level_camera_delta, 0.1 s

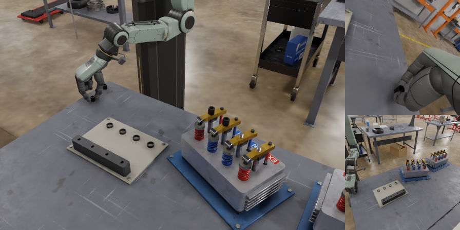R -323 682 1012, -3 100 -1, -91 -4 -41, 3, tips 20 40 148, 22 71 150, 8 52 85, -13 49 75. Base. Camera 703, 0 61 79, 100 1 0

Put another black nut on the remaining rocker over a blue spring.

R512489490500495500497t501510497i501491497m500500496r500500497 B500500500
